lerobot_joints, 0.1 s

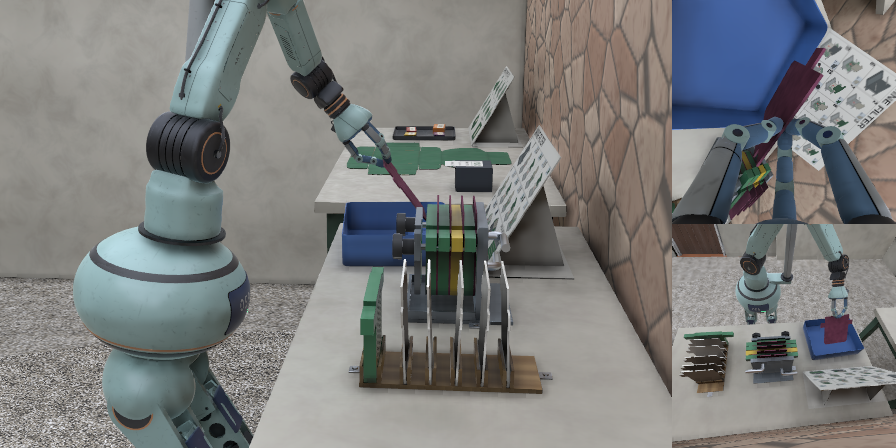R joints -69 23 113 -72 45 118, 312 439 1020, 65 8 -76, 75 8 65, 1, tips 0 -9 147, 6 5 146, -6 5 147. Torso joints 280. Base. Camera 455 -1629 1429, -12 96 -26, 99 12 -1
{"j1.pos": -69.1, "j2.pos": 23.1, "j3.pos": 113.0, "j4.pos": -72.1, "j5.pos": 44.6, "j6.pos": 117.6, "grip.pos": 1, "thumb_x.pos": 0.0, "thumb_y.pos": -9.4, "thumb_z.pos": 146.7, "index_x.pos": 6.1, "index_y.pos": 5.2, "index_z.pos": 146.1, "middle_x.pos": -6.5, "middle_y.pos": 5.1, "middle_z.pos": 146.5, "t1.pos": 280.0, "forward.pos": 0.0, "left.pos": 0.0, "turn_left.pos": 0.0}

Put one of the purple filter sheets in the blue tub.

{"j1.pos": -70.4, "j2.pos": 29.4, "j3.pos": 114.3, "j4.pos": -84.1, "j5.pos": 47.2, "j6.pos": 133.1, "grip.pos": 0, "thumb_x.pos": -1.0, "thumb_y.pos": 1.6, "thumb_z.pos": 140.9, "index_x.pos": -1.0, "index_y.pos": -2.9, "index_z.pos": 140.9, "middle_x.pos": 0.7, "middle_y.pos": -2.8, "middle_z.pos": 141.4, "t1.pos": 280.1, "forward.pos": 0.0, "left.pos": 0.0, "turn_left.pos": 0.0}
